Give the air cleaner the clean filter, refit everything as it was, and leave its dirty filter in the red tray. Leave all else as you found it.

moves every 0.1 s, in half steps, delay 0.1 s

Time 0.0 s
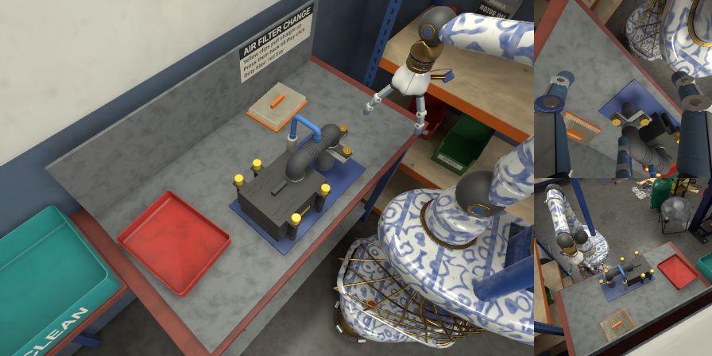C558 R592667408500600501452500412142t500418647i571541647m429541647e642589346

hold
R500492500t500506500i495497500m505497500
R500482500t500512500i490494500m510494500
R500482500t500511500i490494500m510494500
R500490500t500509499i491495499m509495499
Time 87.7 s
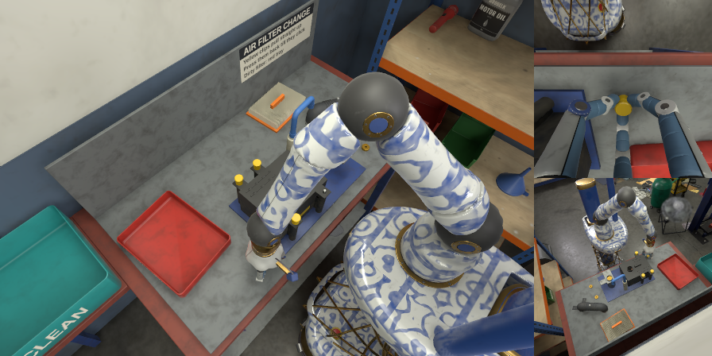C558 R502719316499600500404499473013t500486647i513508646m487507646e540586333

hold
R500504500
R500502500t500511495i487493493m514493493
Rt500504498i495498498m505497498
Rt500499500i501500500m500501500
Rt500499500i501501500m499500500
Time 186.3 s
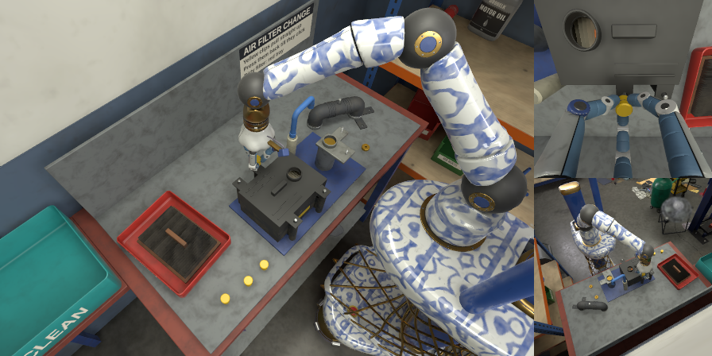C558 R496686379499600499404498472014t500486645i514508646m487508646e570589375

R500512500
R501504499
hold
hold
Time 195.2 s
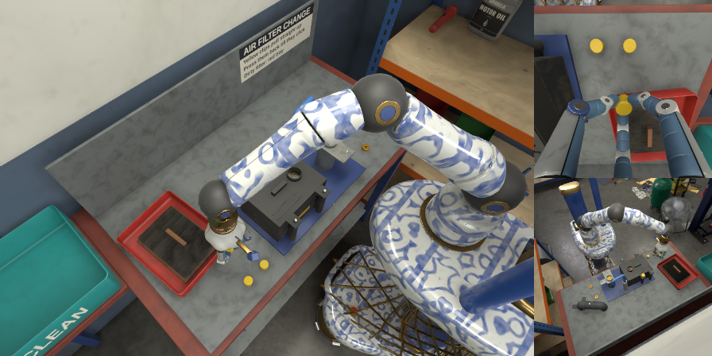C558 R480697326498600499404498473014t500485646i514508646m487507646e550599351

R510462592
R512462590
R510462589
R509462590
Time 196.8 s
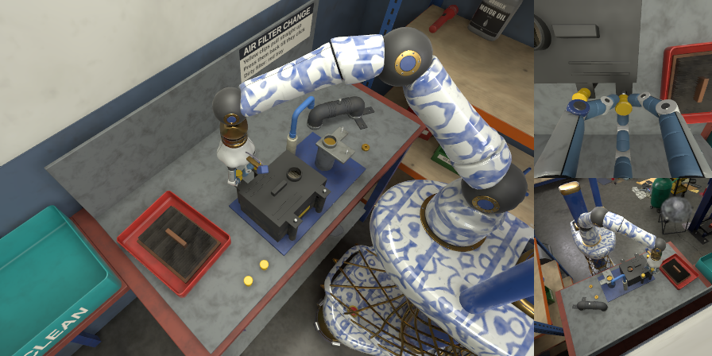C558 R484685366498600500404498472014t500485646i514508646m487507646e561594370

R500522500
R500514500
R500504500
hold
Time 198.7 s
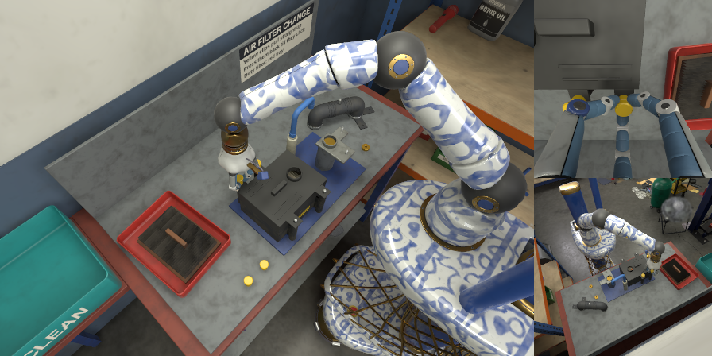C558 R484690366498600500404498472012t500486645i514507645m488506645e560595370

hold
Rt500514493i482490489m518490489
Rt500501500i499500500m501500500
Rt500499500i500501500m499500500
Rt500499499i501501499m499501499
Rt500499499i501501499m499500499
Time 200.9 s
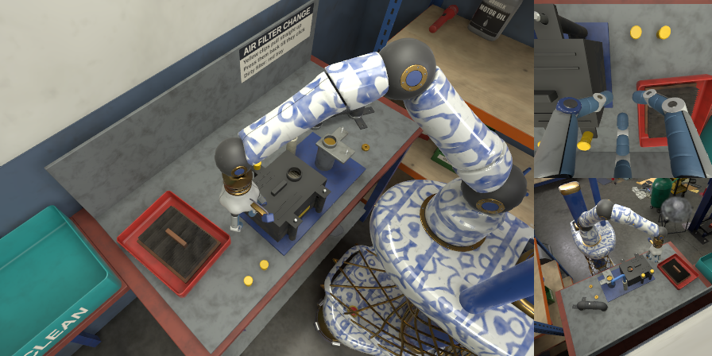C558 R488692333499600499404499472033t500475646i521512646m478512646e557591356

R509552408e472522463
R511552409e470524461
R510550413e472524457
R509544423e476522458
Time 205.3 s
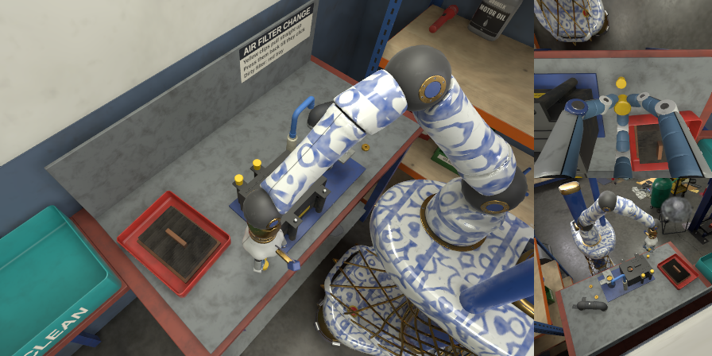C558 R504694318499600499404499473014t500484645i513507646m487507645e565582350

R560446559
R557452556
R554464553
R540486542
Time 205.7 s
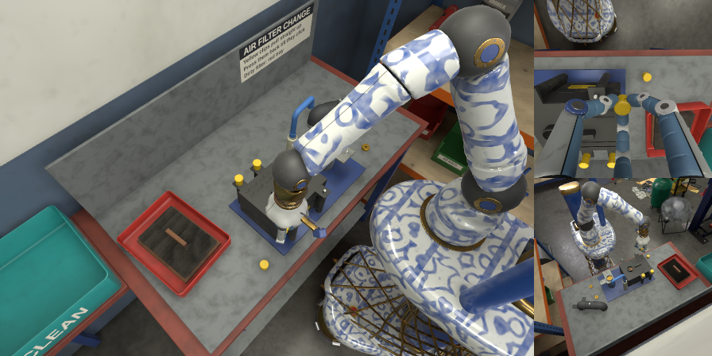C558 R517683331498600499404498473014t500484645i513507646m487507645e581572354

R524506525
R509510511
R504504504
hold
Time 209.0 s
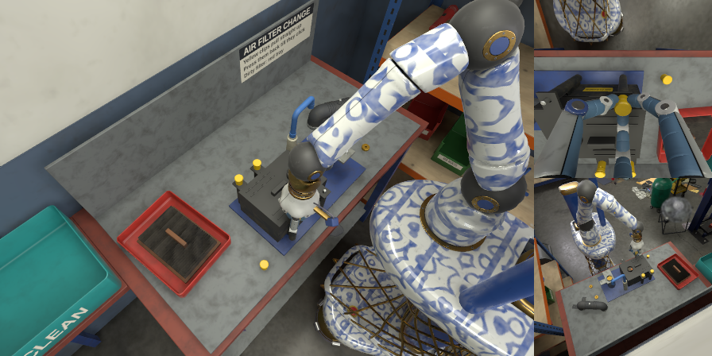C558 R522690337499600500404499472016t500484645i513509646m487508646e580573355

Rt500499500i501500499m499500499
R500498500t500498500i502501499m499501499
Rt500493500i506503500m494503500
Rt500493501i507503501m493504501
Rt500495501i505502501m495503501
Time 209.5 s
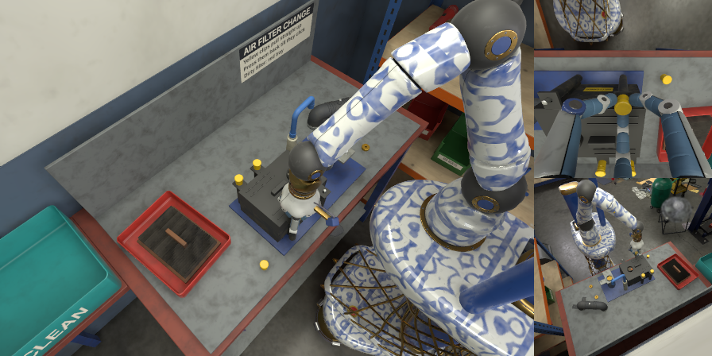C558 R522689337499600500404499472025t500479645i517511645m483510645e580572355

hold
R500490500
R500474500
R498458496
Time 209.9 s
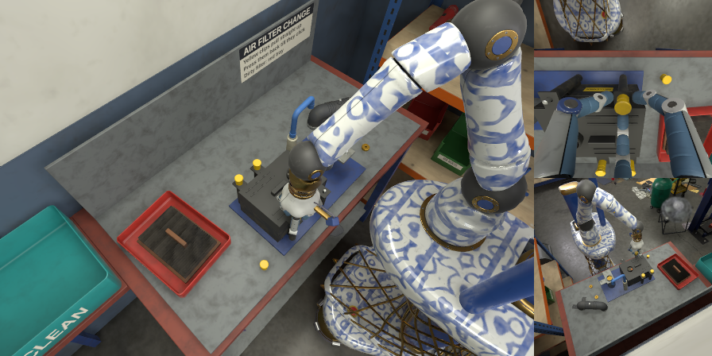C558 R522688337499600500404499472032t500476646i521512646m479512646e582572355

R493448490t500499500
R476460475
R454490452
R443520441
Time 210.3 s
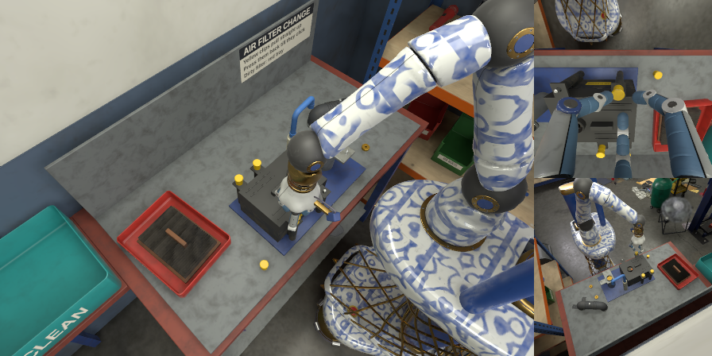C558 R518679332499600500404499472033t500475646i521512646m479512646e581571352

R441540440
R449558447m499501500
R459572456
R469580466e436552492
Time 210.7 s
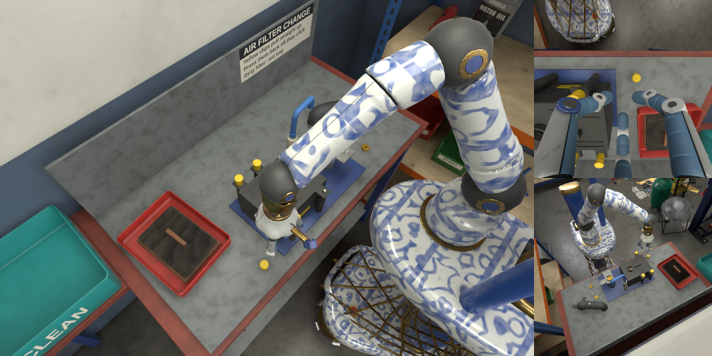C558 R506689320500600500404499472033t500475646i521512646m479512646e564582350

R481584479
R490574490
R496554496
R499534499
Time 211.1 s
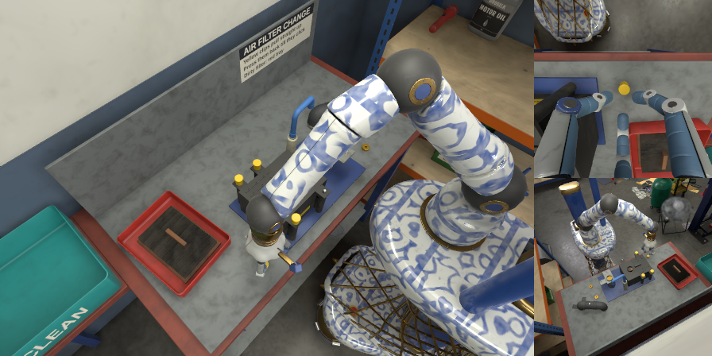C558 R502705315499600499404499472034t500475646i521512646m478513646e555591348

R501514501
R501504501500500500500
hold
hold
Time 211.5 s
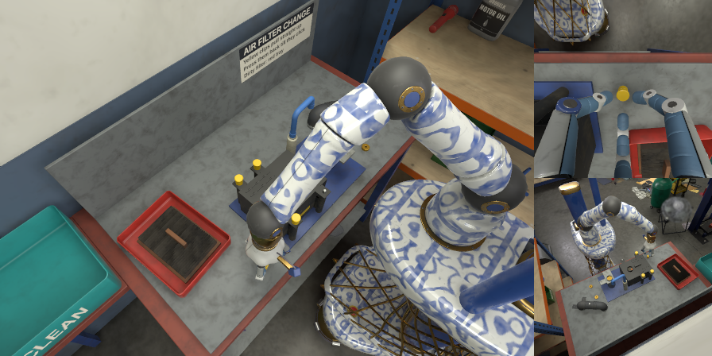C558 R502709315499600499404499472034t500475646i521512646m478513646e554592348

hold
R499518501
R497538503
R497544503
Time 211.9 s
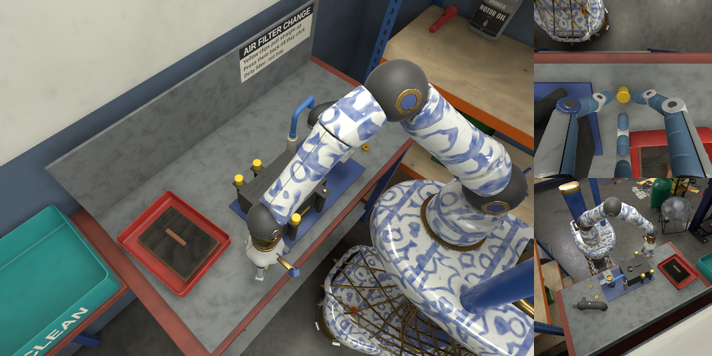C558 R502713316499600499404499472034t500475646i521512646m478513646e552594348

R499540501
R501524501
hold
hold
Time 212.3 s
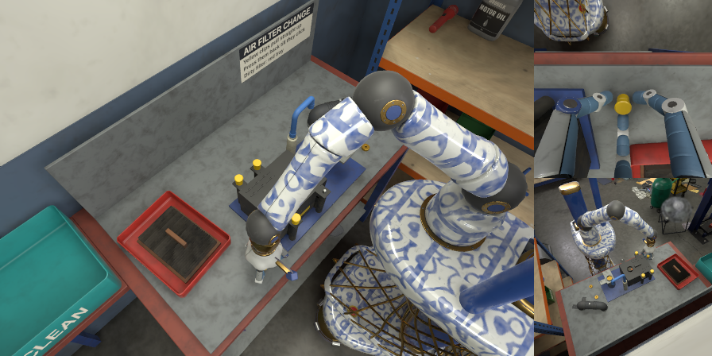C558 R502718316499600499404499472034t500475646i521512646m478513646e550597347

Rt500502500i498499500m502499500
Rt500504500i497498500m503498500
R500500500t500504500m503498500
Rt500504500i496498500m503498500
Rt500504500i496498500m503498500
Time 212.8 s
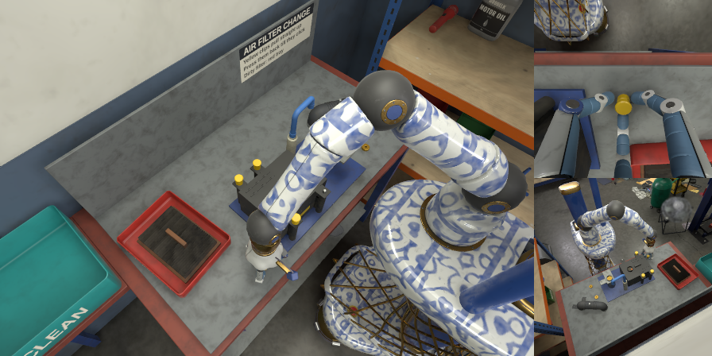C558 R502718316499600499404499472027t500478646i518510646m481511646e550597347

Rt500504500m503498500
Rt500504500i496498500m504498500
Rt500504500i496498500m504498500
Rt500504500i496498500m504498500
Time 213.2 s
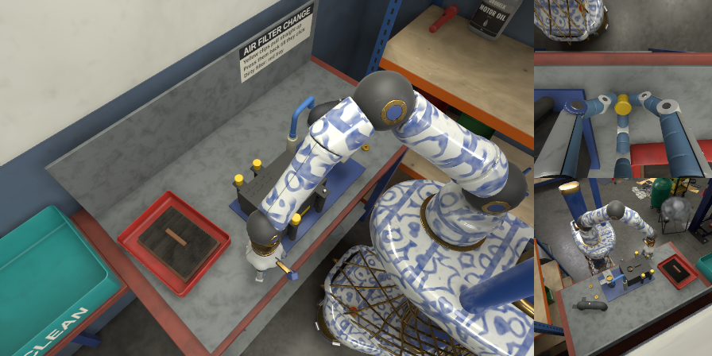C558 R502718316499600499404499472018t500483646i514509646m484509646e550597347

Rt500502499i498498499m502499499
Rt500506497i491494495m509495495
Rt500511494i485491491m515491491
Rt500513493i483490489m517490490
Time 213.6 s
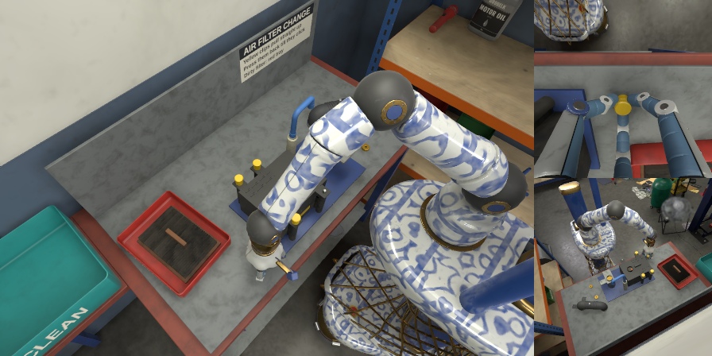C558 R502718316499600499404499472015t500485646i513507646m486508646e550597347

hold
Ri484491490m516491491
hold
hold
R500476500
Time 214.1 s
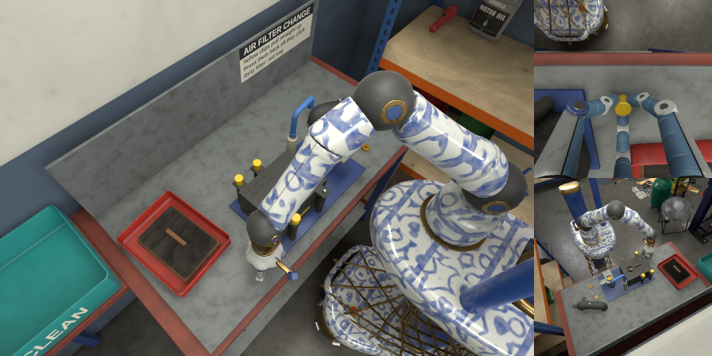C558 R502718316499600499404499472014t500485646i512507646m486508646e550597347

R500448500
R500422500
R500406500
R506398505
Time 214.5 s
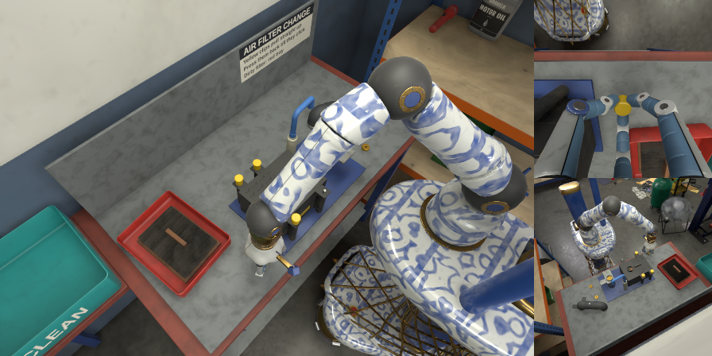C558 R502703316499600499404499472014t500485646i512507646m486508646e557589348

R515398514
R529406530
R544420544499500499500
R559444560e577454526
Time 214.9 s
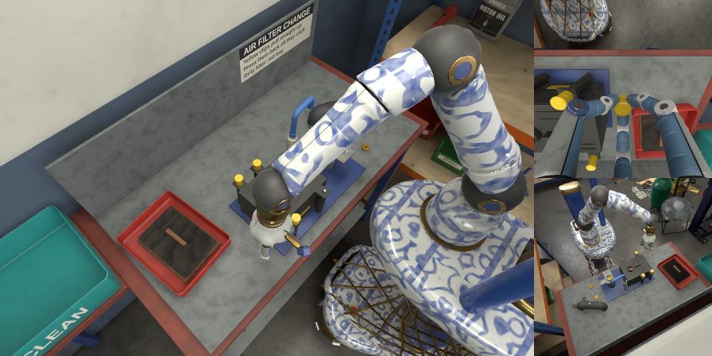C558 R508683322498600499404498472014t500485646i512507646m486508646e571576351

R569466570
R575484575
R576494576
R576498576
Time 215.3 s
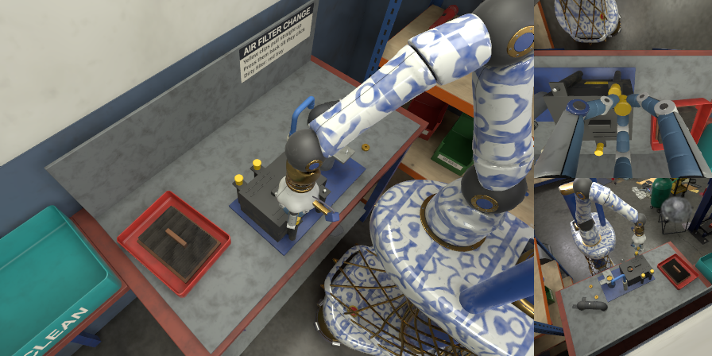C558 R523678338498600499404498472014t500485646i512507646m486508646e589568353

R576500576499500499500
R573506574
R568514568
R548524548
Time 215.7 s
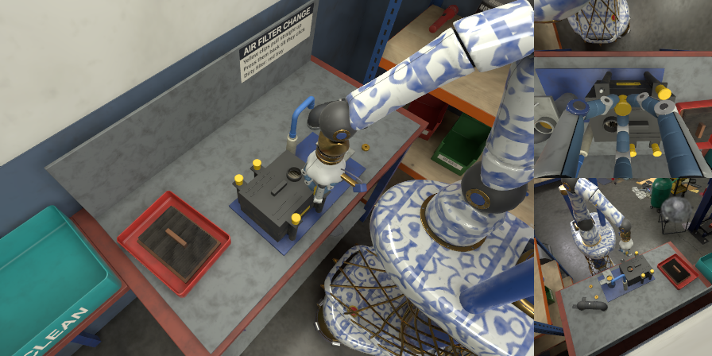C558 R539680354498600499404498472014t500485646i512507646m486508646e601564351

R526526525
R510518510
R504508504
hold
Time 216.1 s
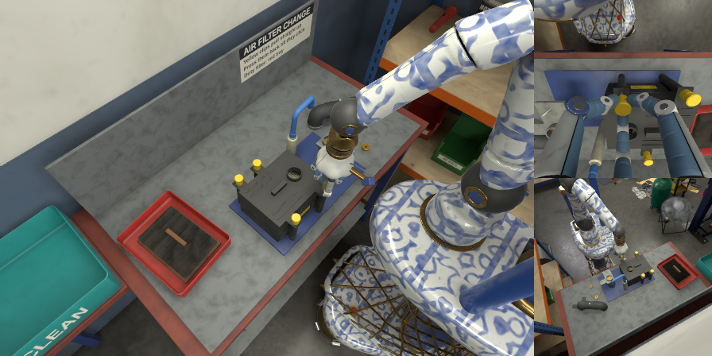C558 R543684358499600499404499472014t500485646i512507646m486508646e601564352

hold
hold
R499508504503500500500
R497518506
R499524504
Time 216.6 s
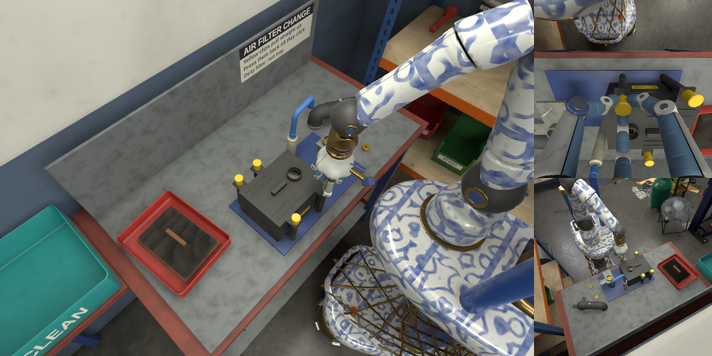C558 R543685358499600500404499472014t500485646i512507646m486508646e599565354

R500522503
R500514500
hold
R501500501
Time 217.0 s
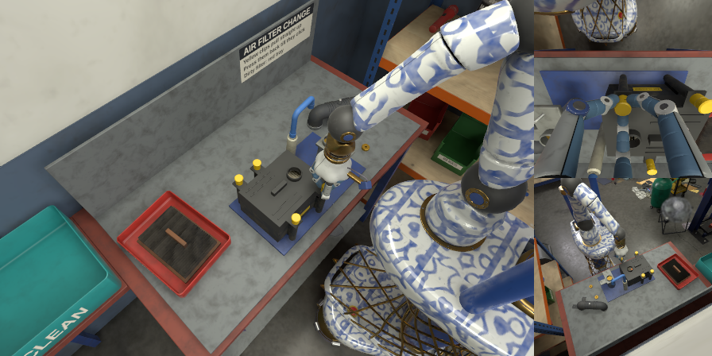C558 R542689359499600500404499472014t500485646i512507646m486508646e597566356

hold
R501500501t500515492i480490487m520489487
R501508501t500523486i471484477m529483477
R501516501t500525484i468482474m532481474
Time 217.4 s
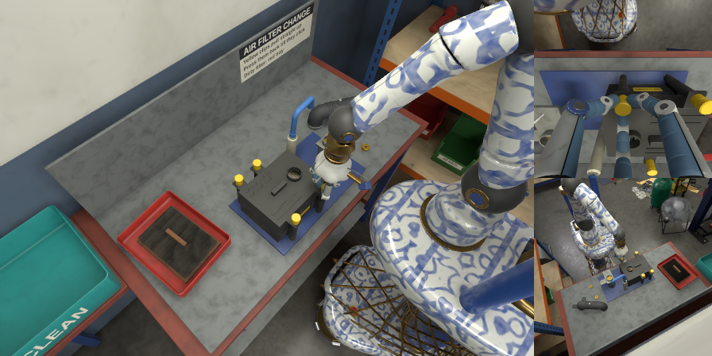C558 R542689359499600500404499472014t500486645i512507646m486508646e597566356

R501518501t500525484i468482473m532481474
R500524500501500499500m532482475
R500522500
Ri469481475m531483476
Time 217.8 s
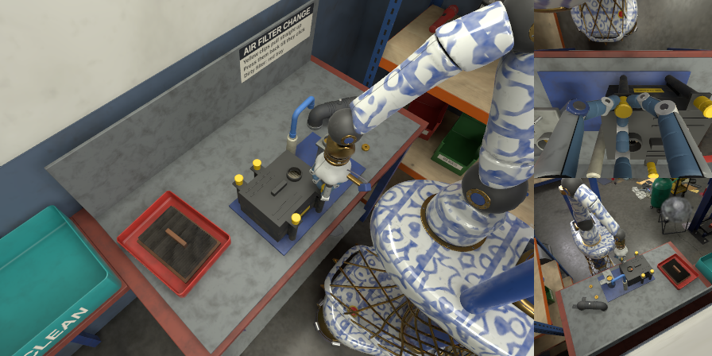C558 R542691358499600501404499472012t500487644i512508644m487506644e595566357

hold
hold
R500510503
R500502503
R501498501
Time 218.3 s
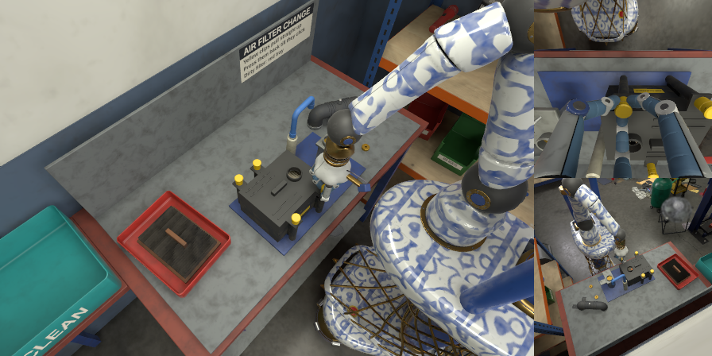C558 R542691359499600501404500472012t500487644i512507645m487506644e596566357

R501492501
hold
R499494501
Ri468481473m532482475
hold
Rt500519489i474486481m525486482
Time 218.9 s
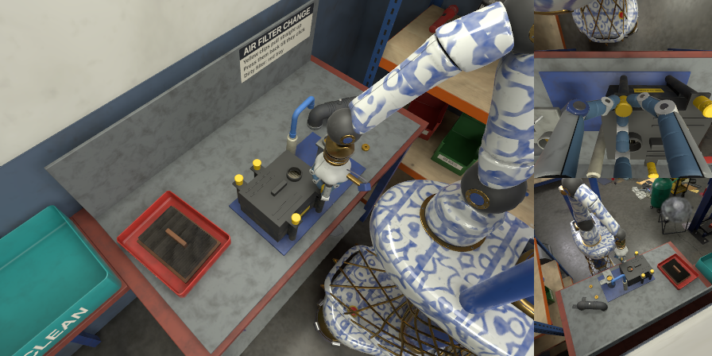C558 R542690359500600501404500472013t500487645i513507646m486507645e596566356

Rt500507497i490495495m509495495
Rt500499500i501500500m499500500
Rt500499500i501501500m499501500
Rt500499499i501501499m499501499
Rt500499499i501501499m499501499
Rt500494500i505503500m495503500
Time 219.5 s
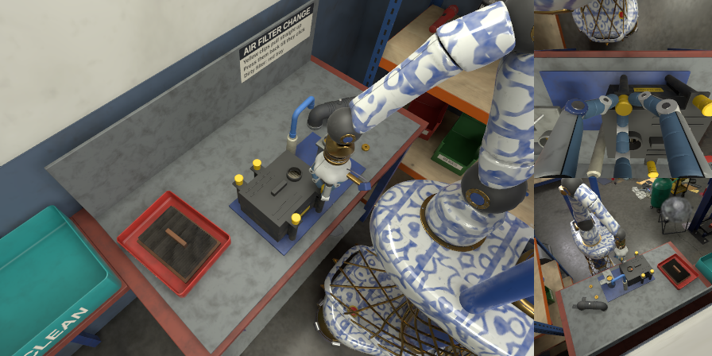C558 R542690359499600501404500472018t500484645i516509646m485508645e597566356

Rt500491501i506504500m494503501
Rt500493501m495503501
Rt500496501m497502501
R501496499i501501501
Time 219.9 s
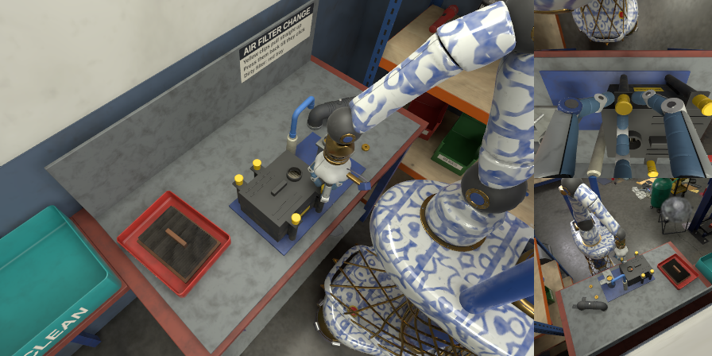C558 R542689359499600501404500472032t500476646i521512646m479511646e597566356

R501480499
R501462501499500501500t500496501i503502501m496503501
R506450514t500491500i508504500m492505500
R512446528t500486500i512507499m487508500
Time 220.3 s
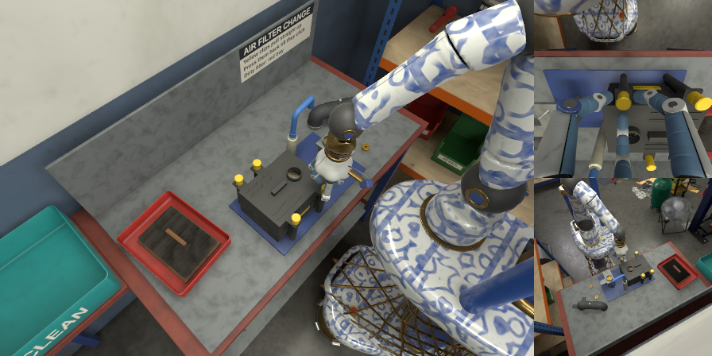C558 R543684359499600501404499472037t500473647i523514647m477513646e602564351

R525462556t500484500i514508500m486508500
R537484581t500489500i510506500
R542502593
R542512596500498500500
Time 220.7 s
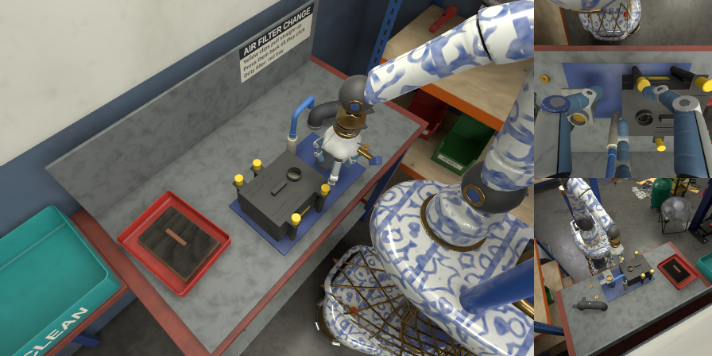C558 R549677373499600500404499472069t500457647i536521647m463521647e607562350

R542518593e509510549
R543520595
R543520595
R542520593501500499500
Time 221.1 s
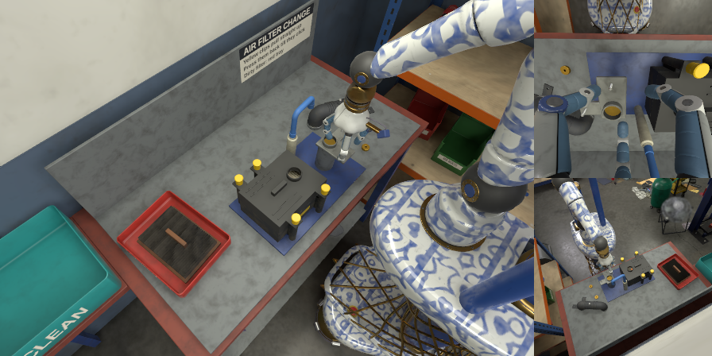C558 R557681394498600500404498471071t500456647i538522647m462522647e609565361

R542520593
R543520592
R543520592
R542520593
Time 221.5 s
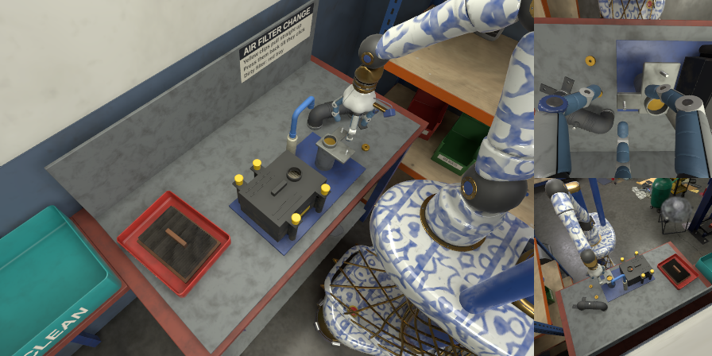C558 R566685414499600499404498471071t500456647i538522647m462522647e612570374

R542520593501498499500
R542520593
R542520593
R540520592
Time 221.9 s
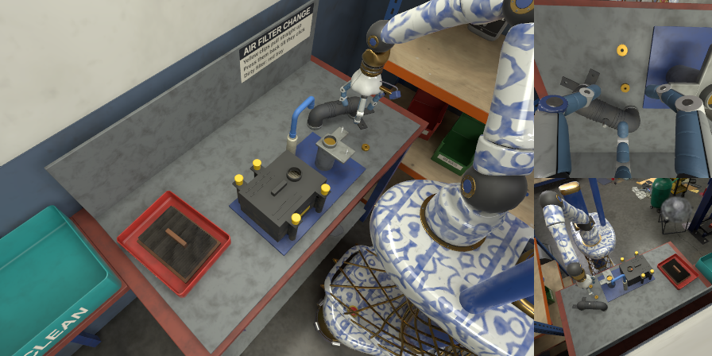C558 R575689435499600499405499470071t500456647i538522647m462522647e615578386

R539524588
R534524581
R526524560
R515522536
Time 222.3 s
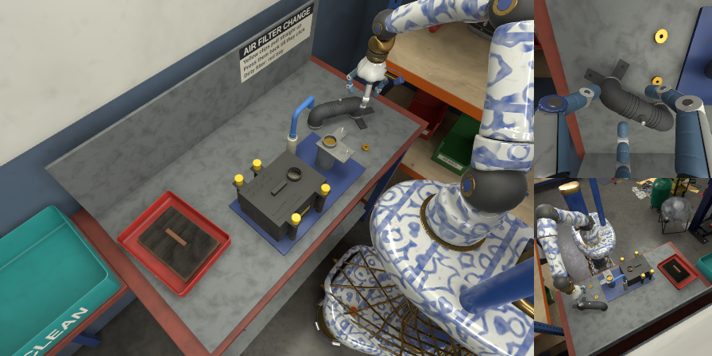C558 R583694454499600499404499470071t500456647i538522647m462522647e618587397

R505514518
hold
R500502500
hold
